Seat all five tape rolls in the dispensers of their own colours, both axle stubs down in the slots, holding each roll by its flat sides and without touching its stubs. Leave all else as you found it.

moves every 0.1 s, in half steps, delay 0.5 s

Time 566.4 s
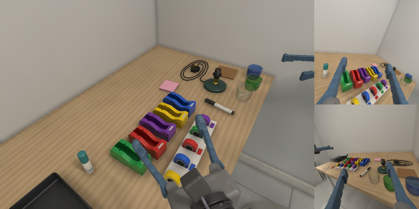C540 R624593407400507505505502600124e745614348 L504574316469507595593485532124e601596236

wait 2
L500494503503500503500e500500500
L500486508506500509500e501498499
L501474513511500517500e503498497
L501462518517498523500e504496496
L500452520521496527500e504496496
L496444518526492530500e506496494
L490440515529486533500e507496496
L480442508531478532500e509494494
L470448501529470527500e509494494
L460462494527464522500e510494493
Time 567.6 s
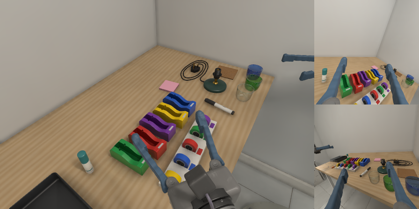C540 R624593407400507505505502600124e745614348 L504569318468498595594491532124e602596235

L451482487522458514500e511494494
L444508482515454504500e511494494
L441536479506452494500e514492495
L444564482496452484500e514492492
L451592487486456477500e514490492
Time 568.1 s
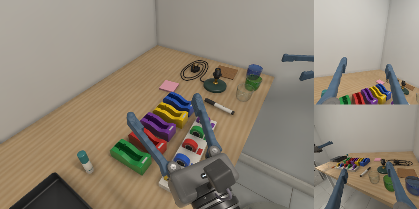C540 R624593407400507505505502600124e745614348 L501558320460473588590504543124e603594233

L462614495479462470500e514490492
L477630503472470466500
L494638511467480463500
L510638516464488463500e510488490
L524630519464496466500e507488490
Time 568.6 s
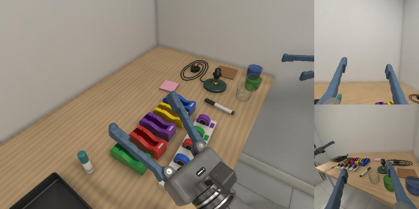C540 R624593407400507505505502600124e745614348 L490562317435468569573501569124e605593232

L531616520468502470500e506490492
L536598520472506474500e503490492
L531576517479506478500e502492493
L524552513485506484500e500494494
L515530507e499496496
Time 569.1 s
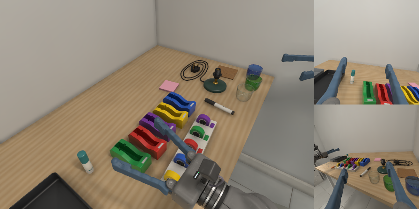C540 R624593407400507505505502600124e745614348 L487588318420497560560501580124e608591231

Le497496497
hold
L500500500
hold
hold
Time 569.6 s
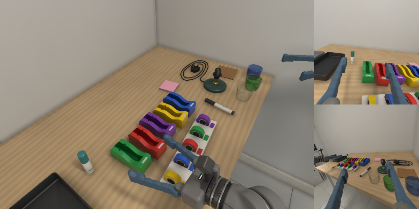C540 R624593407400507505505502600124e745614348 L493605322423519560562505578124e609590230

L503502500497498494460
L504504499493498490460e490494493
L508506500488496481460e483492491
L510508499485494476500
L516512499481492469460
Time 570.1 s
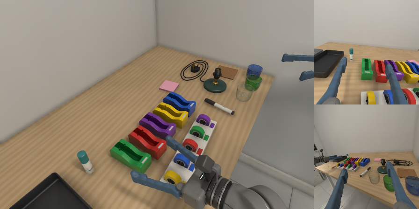C540 R624593407400507505505502600124e745614348 L493606322423520561563505578124e609590230

L518514496478492463460
L521514496475492460500
L521516496475492460500
L523516497474490459500e407484493
L521516496474490459500e397484500
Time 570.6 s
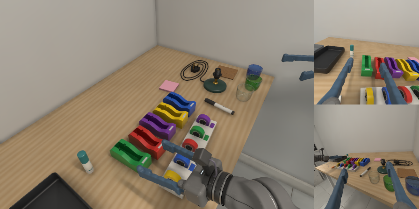C540 R624593407400507505505502600124e745614348 L495607322425534557561503579073e606589229

L520516495474490459500e391488508
L520518495474490459500e387482513
L520518495474490459500e387484521
L518518496475492460500e388486528
L517518497478492466500e403482527
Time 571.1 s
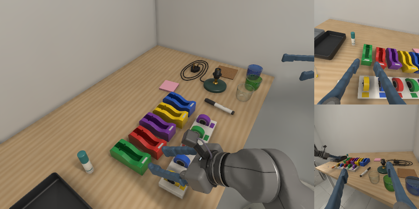C540 R624593407400507505505502600124e745614348 L499610321434559546557500582046e594586226

L514518497482494473500e423478519
L511518497488496481500e452482511
L507516499
L504514499
hold
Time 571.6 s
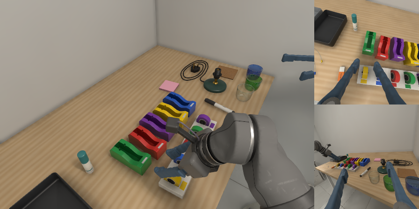C540 R624593407400507505505502600124e745614348 L503614320453583529551499586046e570583230

hold
L500502500
hold
hold
L497518503
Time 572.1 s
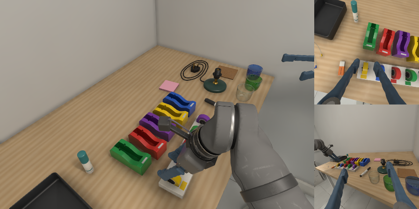C540 R624593407400507505505502600124e745614348 L505617320459588523550500587046e564581231

L496534504
L496542504
L499540501
L500528500
L500520500
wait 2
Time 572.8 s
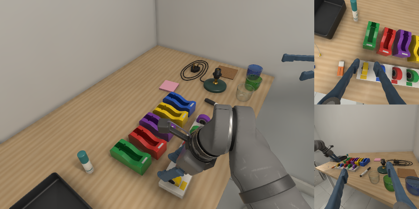C540 R624593407400507505505502600124e745614348 L504620320459588523550500587046e565583232

hold
L500500500500502500462
Le503506503
hold
hold
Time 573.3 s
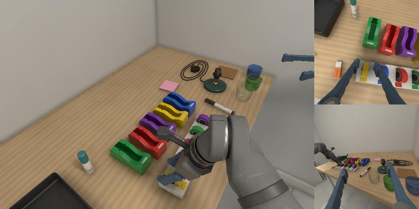C540 R624593407400507505505502600124e745614348 L504625321459588523550500587046e567585232

hold
hold
hold
hold
L500492500
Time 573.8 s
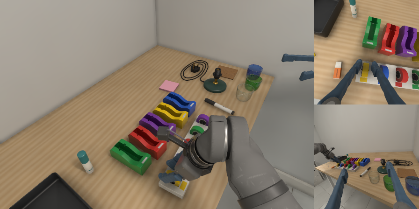C540 R624593407400507505505502600124e745614348 L504625321460588524550500586018e568586233

L500480500
L500462500
L500446503
L500432520500500503500e450472504
L498424541503500506500
L498436578506500511500
L494454606508500514500
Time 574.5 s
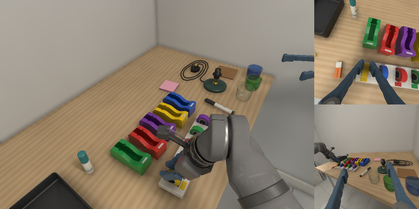C540 R624593407400507505505502600124e745614348 L504622320459588524550500586017e567584232

L495474627511502517500e410506579
L495486636512502519500e415512591
L497492640512502519500e422514598
L495494641514502520500e425508604
L495496641514504520500e431506609
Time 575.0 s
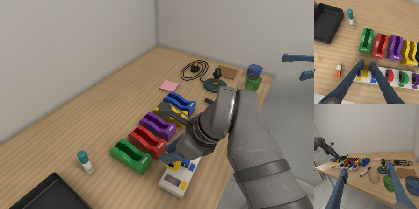C540 R624593407400507505505502600124e745614348 L504610328456586525550500587017e557580234

L497496643514504520500e442510612
L498498641512504519500e455518617
L497500640512504519500e473528618
L498504627513504516500
L498508610511502514500
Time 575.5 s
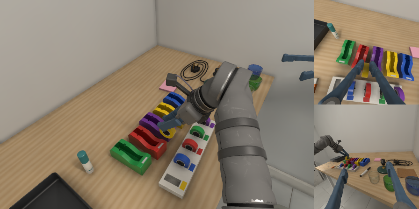C540 R624593407400507505505502600124e745614348 L502608355446578531551500586017e539581252

L502514582
L502516557506502506500
L502514531
hold
hold
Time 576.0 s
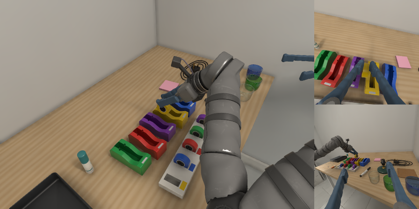C540 R624593407400507505505502600124e745614348 L501608382437568538552501586017e530585276

hold
hold
hold
L500512500
L499522499
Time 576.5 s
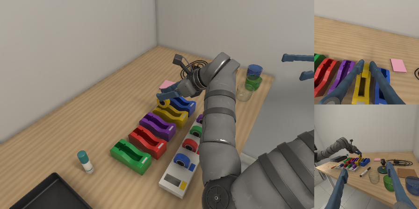C540 R624593407400507505505502600124e745614348 L501610391435564540553500585017e531589285

L499532499
L499534499
L500534500
L501532499
L501530499
L500528500
L500520500
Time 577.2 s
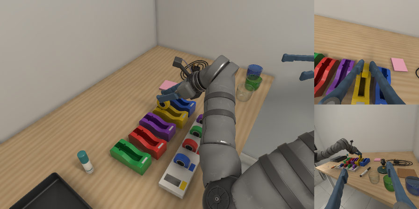C540 R624593407400507505505502600124e745614348 L501614391435564540553500585017e531589284

hold
hold
hold
L500502500499500501529
hold
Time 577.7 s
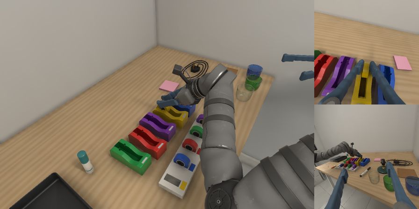C540 R624593407400507505505502600124e745614348 L501620391435564540553500585017e532589283

hold
hold
hold
hold
L500498500
L500488500
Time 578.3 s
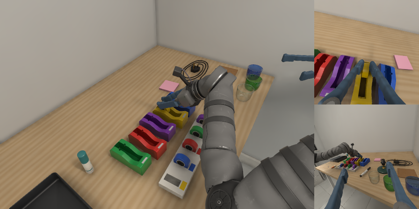C540 R624593407400507505505502600124e745614348 L501620391435564540553500585017e532590283

L500474497
L503458483500500497500
L506450463497500494500e492484477
L512458429492498486500e492474452
L518474398486498480500e494466428
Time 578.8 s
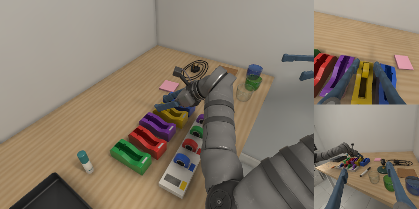C540 R624593407400507505505502600124e745614348 L501621391435564540553500585046e532590283

L521488376485498476500e497458408
L524498367483498474500e507456395
L526502363482498473500e520464394
L526504363481496471500e534472397
L526508360481496471500e545480400
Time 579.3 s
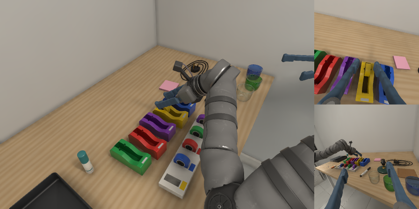C540 R624593407400507505505502600124e745614348 L503613384437568539552499585046e531586276

L526512363482496473500e555484405
L523520377483498474500e556488414
L518526396485498479500e555494430
L512530427489498486500
L508530453
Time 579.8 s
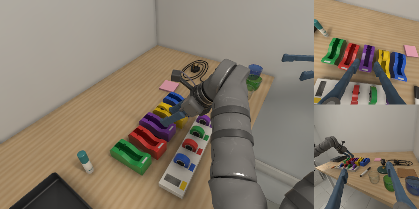C540 R624593407400507505505502600124e745614348 L508612358451581531552499586046e536579255

L505522476496498496500
hold
L500506494
hold
hold
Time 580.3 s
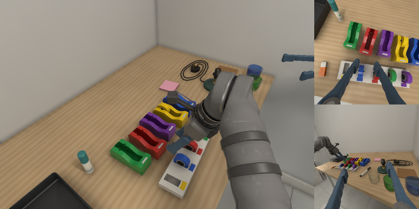C540 R624593407400507505505502600124e745614348 L512616338463590523551500586046e545579243

hold
L500512500
L500524500
L500532500
L500532500
